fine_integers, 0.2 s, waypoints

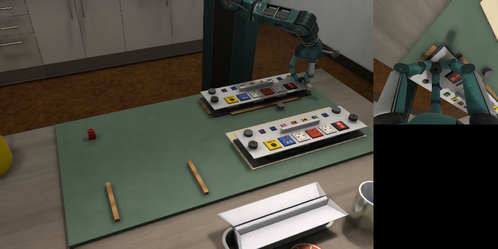R -15 411 814, 1 -1 -100, 97 -25 1, 21, tips 0 -19 150, 17 10 151, -16 9 151. Base. Camera 1134 797 1457, -61 -51 -61, -64 77 -1
-1460,41052,81387,24686,19210,47,2139,0,-1891,15034,1669,964,15119,-1628,940,15118,0,0,0

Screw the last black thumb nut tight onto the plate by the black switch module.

-1460,41047,81402,28895,12198,120,713,0,-939,14579,198,80,14246,-240,147,14314,-13,0,0
